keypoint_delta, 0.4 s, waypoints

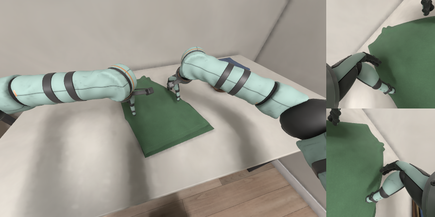R 37 322 401, 0 100 0, -40 0 92, 74, tips 13 -4 104, 18 83 106, 4 82 105. L -145 324 323, 0 100 -1, 40 0 -92, 74, tips 13 4 105, 18 -83 105, 4 -83 105. Base. Head 6 26. Camera 378, -3 73 69, 100 4 0

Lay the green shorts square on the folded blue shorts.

R496538500502501495499501503t500500500i500500500m500500500 L499535500503499496501499504t500500500i500500500m500500500 B500500500
